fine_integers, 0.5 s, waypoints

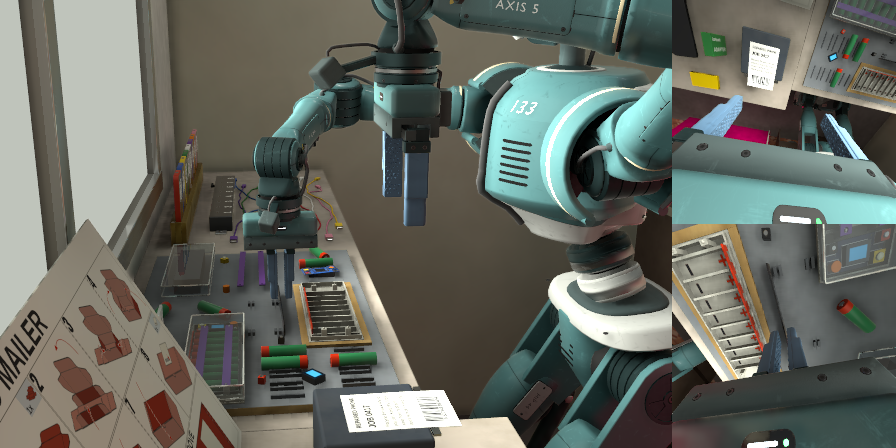R 476 13 51, 0 0 -100, 100 1 0, 11. L 360 381 285, 0 0 -100, 0 -100 0, 110. Base. Camera 517 1170 485, -10 -96 -27, -99 11 0
47646,1274,5143,-22043,-22361,-26,1074,36023,38077,28525,-31414,-26,-13,11000,0,0,0

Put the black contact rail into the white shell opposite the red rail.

47724,1281,3335,-22067,-22362,-45,1074,36020,38078,28521,-31414,-27,-12,11000,0,-1,0
